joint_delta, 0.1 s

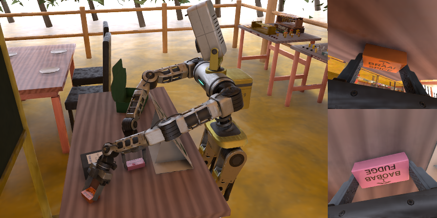R joints 86 -6 -124 59 117 -49 -46, 473 82 18, -4 24 -97, -98 -18 0, 91. L joints 74 12 -109 34 57 -49 80, 689 253 22, 52 34 -79, -55 84 0, 69. Torso joints 460. Base. Camera 548 1248 906, -17 -88 -45, -98 20 -2

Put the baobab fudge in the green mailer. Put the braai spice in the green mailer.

R508503503509500497505499 L511515500530495488510498
